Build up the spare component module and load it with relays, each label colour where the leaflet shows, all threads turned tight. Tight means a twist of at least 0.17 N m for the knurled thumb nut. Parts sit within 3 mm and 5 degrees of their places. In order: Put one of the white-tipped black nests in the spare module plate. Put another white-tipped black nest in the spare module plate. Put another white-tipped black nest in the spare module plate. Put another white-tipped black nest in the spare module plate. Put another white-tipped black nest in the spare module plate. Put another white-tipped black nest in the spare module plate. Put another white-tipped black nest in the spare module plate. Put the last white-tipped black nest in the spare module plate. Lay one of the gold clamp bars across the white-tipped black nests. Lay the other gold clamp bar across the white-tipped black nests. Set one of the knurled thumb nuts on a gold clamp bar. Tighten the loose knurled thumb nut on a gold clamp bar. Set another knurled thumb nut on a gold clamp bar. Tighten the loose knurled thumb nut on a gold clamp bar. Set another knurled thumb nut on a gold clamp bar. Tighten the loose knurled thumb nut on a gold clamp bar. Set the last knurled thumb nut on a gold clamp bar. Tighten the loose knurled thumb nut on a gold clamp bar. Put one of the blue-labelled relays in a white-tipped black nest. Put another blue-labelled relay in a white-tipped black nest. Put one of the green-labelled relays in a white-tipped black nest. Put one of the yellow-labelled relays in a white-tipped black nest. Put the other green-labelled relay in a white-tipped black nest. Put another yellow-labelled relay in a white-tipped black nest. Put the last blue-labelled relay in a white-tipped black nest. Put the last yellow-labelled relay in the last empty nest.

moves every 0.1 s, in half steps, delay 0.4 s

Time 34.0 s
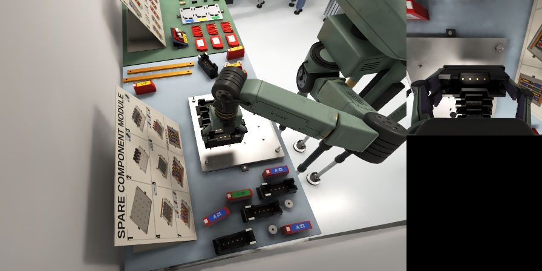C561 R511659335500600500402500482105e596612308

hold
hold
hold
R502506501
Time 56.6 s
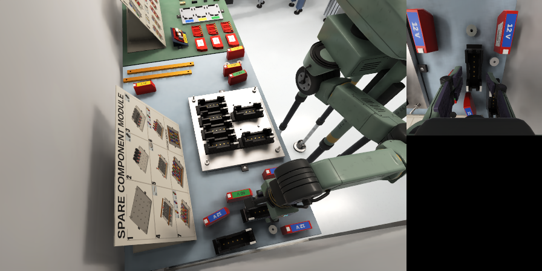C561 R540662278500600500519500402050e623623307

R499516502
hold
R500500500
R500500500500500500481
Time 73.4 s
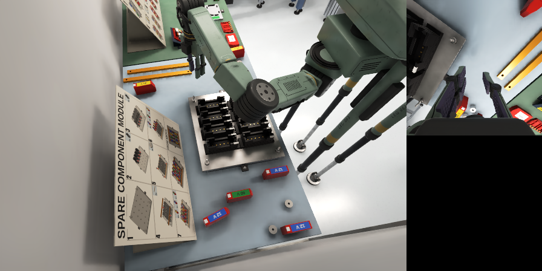C561 R484656412502600494434506575031e529618342

R462548522503522505500
R485532508501510504500
hold
R500502500
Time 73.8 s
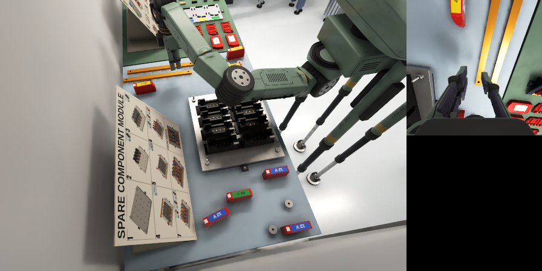C561 R462659426502600499474502597029e517623360

hold
hold
hold
R499522502
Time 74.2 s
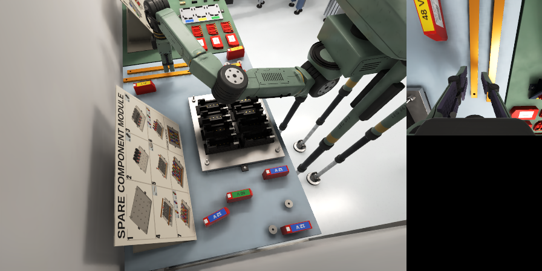C561 R457666429500600500485500599029e515627364

R499542502
R498548499
R501538498500498500500
R502522501
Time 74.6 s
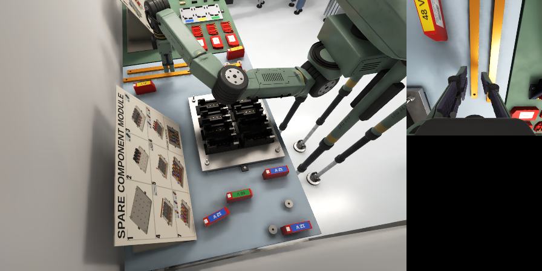C561 R457666429500600500485500599029e515627363

R500508500
hold
R500500500500500500481
R500500500
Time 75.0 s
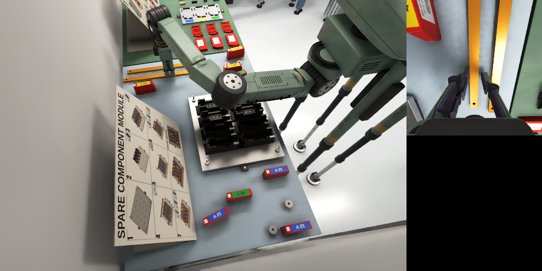C561 R457675429500600500484500599029e515631362

hold
hold
hold
hold
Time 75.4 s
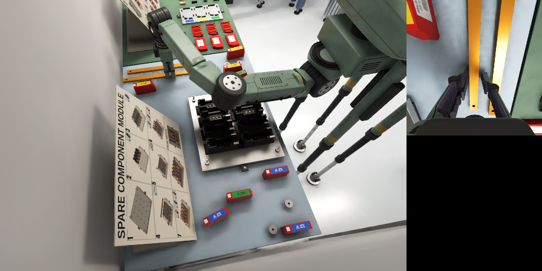C561 R457676429500600500484500599027e515632361

hold
hold
hold
hold
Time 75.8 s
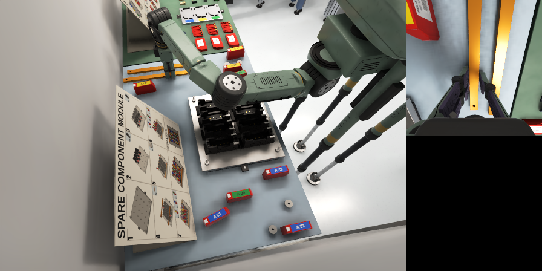C561 R457676429500600500484500599019e515632361

R500466500
R501432498
R508410494500490500500
R517410486500478500500
R531424474500456500500
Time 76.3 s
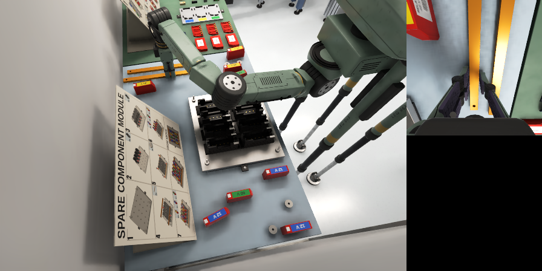C561 R457676429500600500484500599019e515632361

R543444461500436500500
R549458454500426500500
R549466454500426500500
R547470453500424500500
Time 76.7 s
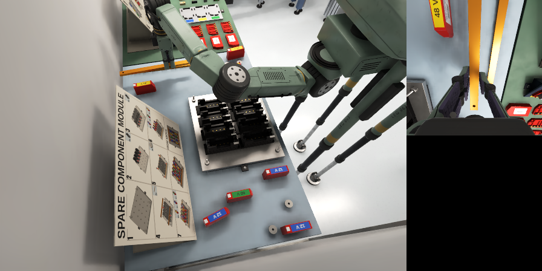C561 R459659427500600500476500597019e517623363

R543472452501424498500
R537476453501426498500
R531480451501424498500
R527486450499424498500
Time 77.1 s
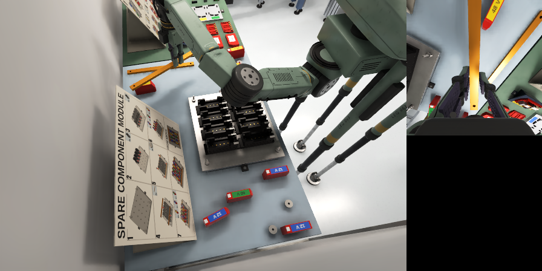C561 R469649418499600500430500572019e524616352

R521488450498426499500
R517492449498426499500
R513494450500428500500
R510496447500424500500e534494470
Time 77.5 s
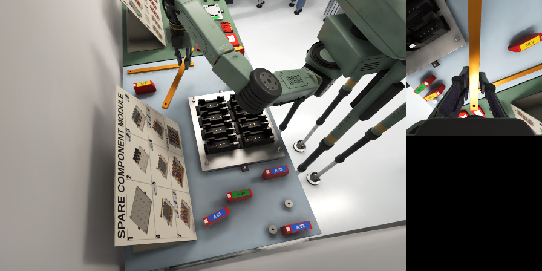C561 R477644408500600501402500521019e533610342

R508498446500424500500e529502471
R508500446498426499500e533494474
R507498448498426499500e535488479
R507498448500426500500e526504476
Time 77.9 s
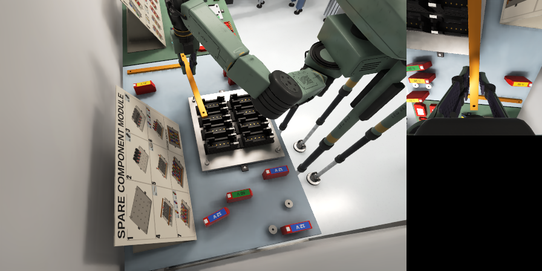C561 R481642397500600500406500465019e542605334

R507500448501426498500e526506476
R505500447499426498500
R507498448498426499500e530496482
R508498446498426499500e525510478
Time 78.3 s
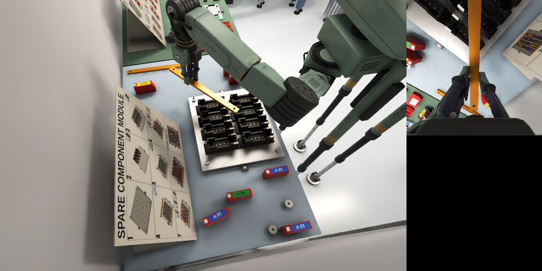C561 R483642385500600500441500419019e550604328

R508500446501426498500
R506500445501426498500
R507498448498426499500e526504483
R507498448498426499500e522510482
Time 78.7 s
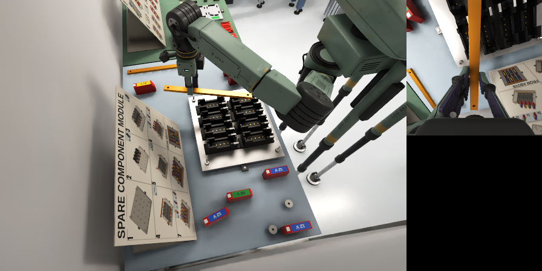C561 R485642373500600500494500400019e556605324

R505500447500426500500
R507498448500424500500e530494490
R509498448500426500500e519510487
R507500448501426498500e520506489
